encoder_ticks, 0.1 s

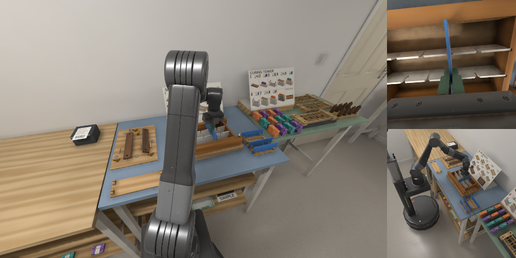R joints 26 40 75 0 65 -30, 522 -300 957, 0 0 -100, 6 -100 0, 3. Torso joints 437. Base. Camera -85 -24 1490, 76 -20 -62, -26 -97 0
2347,2506,2897,2052,2788,1711,3,437,0,0,2048

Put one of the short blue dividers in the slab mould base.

2347,2510,2900,2052,2781,1711,0,437,0,0,2048
